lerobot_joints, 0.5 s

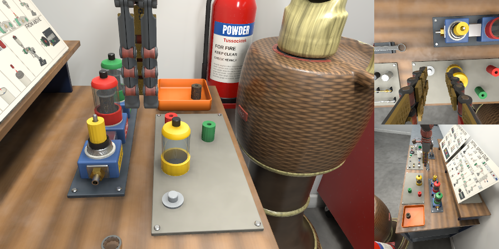R joints -31 15 22 90 0 52 42, 536 299 1070, 1 0 -100, -20 -98 0, 32. Torso joints 267. Camera 580 672 1242, -25 -81 -53, -96 27 3
{"j1.pos": -30.5, "j2.pos": 14.8, "j3.pos": 22.1, "j4.pos": 90.3, "j5.pos": -0.2, "j6.pos": 51.9, "j7.pos": 41.9, "grip.pos": 24, "t1.pos": 267.1}

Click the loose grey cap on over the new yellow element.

{"j1.pos": -35.1, "j2.pos": 19.8, "j3.pos": 27.9, "j4.pos": 91.7, "j5.pos": 0.3, "j6.pos": 39.7, "j7.pos": 46.1, "grip.pos": 24, "t1.pos": 267.2}
